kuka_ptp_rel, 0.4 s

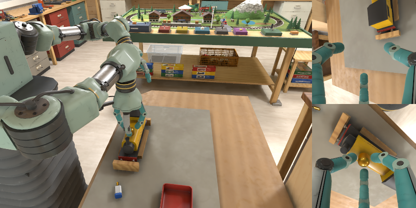R joints 88 9 -84 88 -132 117 124, 491 26 118, 0 0 -100, -11 99 0, 31, tips 0 -24 147, 20 11 147, -20 12 147. L joints 60 70 -51 125 -116 71 -133, 490 250 180, 49 -49 -72, -87 -36 -35, 83, tips 0 50 147, 43 -25 147, -42 -24 147. Torso joints 319. Base. Camera 660 -509 574, -13 83 -55, 99 14 -1

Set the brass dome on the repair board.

R: PTP_REL {A1 -2.14, A2 -0.17, A3 1.97, A4 0.06, A5 -3.63, A6 2.51, A7 17.23}
R: GRIP(31.3)
L: GRIP(83.0)
